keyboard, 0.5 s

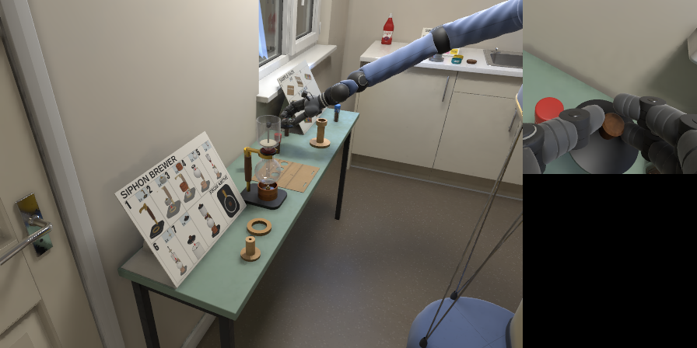R 111 629 1571, -79 54 29, 12 -33 94, 11, tips 0 -16 177, 15 12 176, -15 21 179. Base. Camera 775, 0 50 86, 100 0 0

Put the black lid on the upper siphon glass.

> a23 r72 s94 i1 q6 x11 thumb 0 -4 1 index 0 3 1 middle 0 1 1
